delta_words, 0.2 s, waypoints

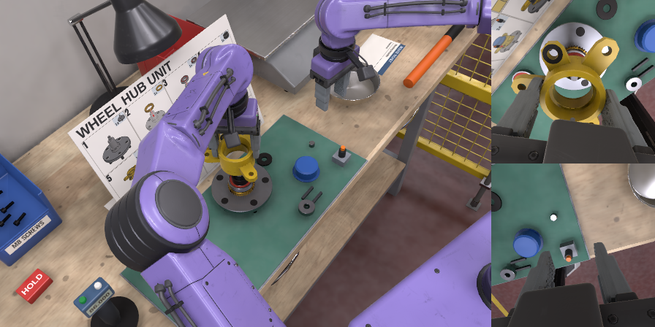R 136 729 721, 0 100 0, 74 0 68, 49. L -70 718 577, 0 100 0, 99 0 -10, 71. Base. Camera 888, -6 80 60, 100 7 0

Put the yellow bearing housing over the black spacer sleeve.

R right 1 near 1 tipaway 0 L down 30 tipaway 0 close 10 B500500500
